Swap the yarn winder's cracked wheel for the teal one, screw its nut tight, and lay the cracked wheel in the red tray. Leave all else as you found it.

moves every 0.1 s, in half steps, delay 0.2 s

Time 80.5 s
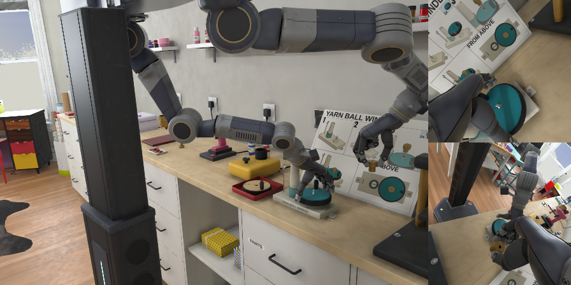C515 R605585482500600500405500533018t515531624i524563625m506566625r490543556l478542551e583501430 L573620508498600499411498455096t515521618i521385619m504385620r487385617l472388596e473558515

L498488500
L496478499
L496460501
L498440502
L498424502
L495416503
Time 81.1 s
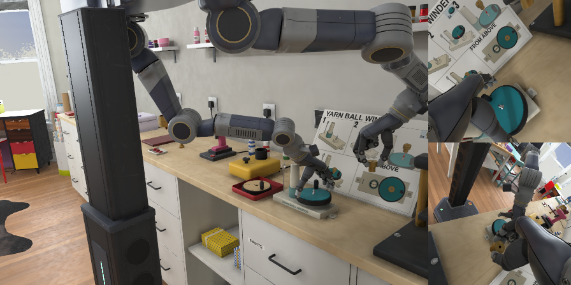C515 R605585482500600500405500533018t515531624i524563625m506566625r490543556l478542551e583501430 L573613508498600499411498455096t515521618i521385619m504385620r487385617l472388596e472558515

L486420510
R496498501 L472430519500502502500
R484502509500498500500 L451452535502504502500
R470508521500494500500 L433474551500504500500
R450516539500488498500 L422486559500504500500
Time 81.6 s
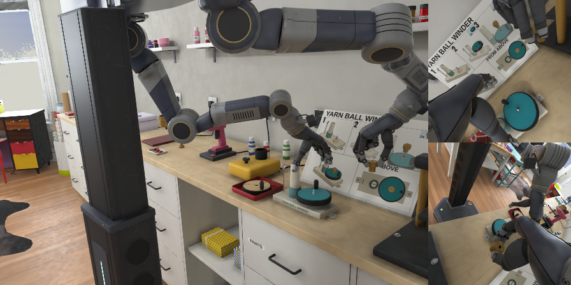C515 R605586482500600500405500533018t515531624i524563625m506566625r490543556l478542551e583501430 L569593512498600499410498456096t515521618i521385619m504385620r487384617l472388596e469560517

R431522554500482498500 L417490562
R421528562500480500500e497508548 L419492564500504500500
R418530566500480500500 L419492562
R418530566500478500500 L419492562500504502500
R423532561500478500500t501514496 L421492561500504502500
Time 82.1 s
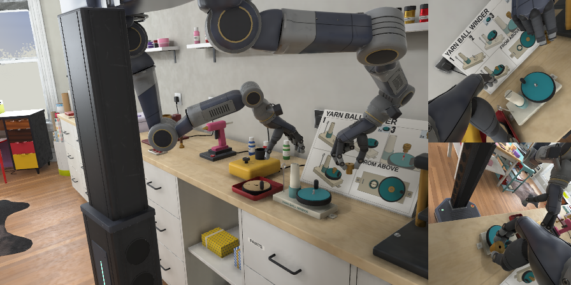C515 R589592495500600500402500518018t515531624i524563625m506566625r490543556l478542551e582503440 L548589528499600499409498459096t515521618i521385619m504385620r487384617l472388596e449566517

R438536547500480500500 L424492557500504500500
R457540533500482500500 L431494552
R477534516502486500500 L450494537
R491524502502484500500 L467496522502502502500
R500512498500450498500 L484498509
